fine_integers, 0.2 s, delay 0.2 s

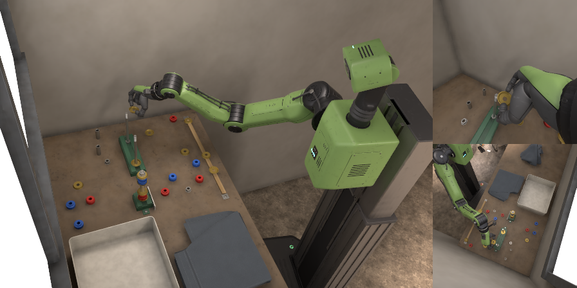R 652 -414 994, 39 13 -91, 35 -94 1, 18, tips 16 23 107, 17 69 108, 6 45 65, -10 42 58. Base. Camera 694 774 2109, -21 -65 -73, -98 18 11
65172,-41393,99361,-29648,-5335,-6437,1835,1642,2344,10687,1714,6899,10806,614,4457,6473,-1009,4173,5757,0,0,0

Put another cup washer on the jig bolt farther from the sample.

67979,-41477,98895,-29354,-6143,-6000,292,1624,2641,10563,1803,6348,10596,615,4466,6475,-1005,4099,5827,-1,0,-3
